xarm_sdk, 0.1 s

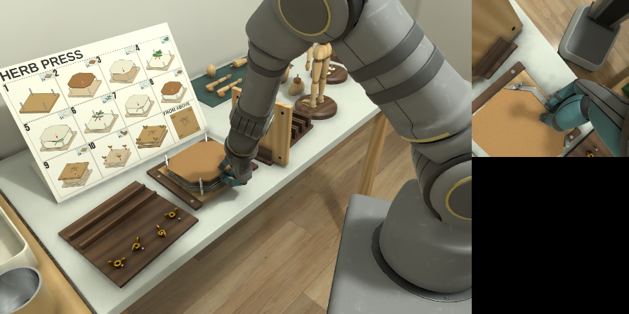R 447 -185 48, 77 -35 -53, -51 16 -85, 0, tips 13 34 103, 18 45 105, 3 45 106. Base. Camera 186 409 586, 29 -74 -61, -94 -34 -2
arm.set_servo_cartesian([446.6, -185.2, 48.2, -122.2, -3.1, -112.5])
arm.set_gripper_position(0)
arm.move_thumb(12.7, 33.7, 103.3)
arm.move_index(17.7, 45.4, 105.3)
arm.move_middle(3.2, 44.7, 105.6)
base.move(0.0, 0.0, 0.0)

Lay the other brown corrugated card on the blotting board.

arm.set_servo_cartesian([445.9, -184.7, 46.3, -122.3, -3.1, -112.5])
arm.move_thumb(12.7, 45.6, 99.3)
arm.move_index(17.1, 36.0, 100.6)
arm.move_middle(3.9, 37.3, 101.8)
